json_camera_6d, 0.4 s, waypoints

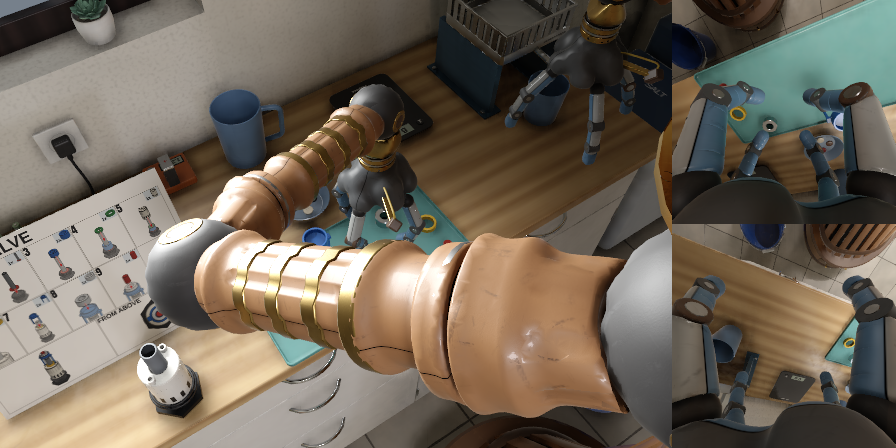R 439 -209 1149, 5 58 81, -99 12 -3, 195, tips 0 -110 179, 109 0 179, 0 109 179, -109 0 179. L 77 2 1129, 6 59 80, -54 70 -47, 80, tips 0 50 179, 50 0 179, -1 -50 179, -50 0 178. Camera 1050, -5 -58 -81
{"right": {"position": [0.439, -0.209, 1.149], "rotation": [0.109, 0.804, -0.585, -0.993, 0.116, -0.026], "gripper": 0.195, "thumb": [0.000, -0.110, 0.179], "index": [0.109, 0.000, 0.179], "middle": [0.000, 0.109, 0.179], "ring": [-0.109, 0.000, 0.179]}, "left": {"position": [0.077, 0.002, 1.129], "rotation": [0.838, 0.408, -0.363, -0.543, 0.696, -0.471], "gripper": 0.080, "thumb": [0.000, 0.050, 0.179], "index": [0.050, 0.000, 0.179], "middle": [-0.001, -0.050, 0.179], "ring": [-0.050, 0.000, 0.178]}}

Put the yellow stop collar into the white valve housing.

{"right": {"position": [0.439, -0.209, 1.149], "rotation": [0.109, 0.804, -0.585, -0.993, 0.115, -0.027], "gripper": 0.195, "thumb": [0.000, -0.110, 0.179], "index": [0.109, 0.000, 0.179], "middle": [0.000, 0.109, 0.179], "ring": [-0.109, 0.000, 0.179]}, "left": {"position": [0.186, -0.037, 1.211], "rotation": [0.822, 0.431, -0.373, -0.566, 0.690, -0.451], "gripper": 0.080, "thumb": [0.000, 0.049, 0.178], "index": [0.050, 0.000, 0.179], "middle": [-0.001, -0.050, 0.179], "ring": [-0.050, 0.001, 0.178]}}
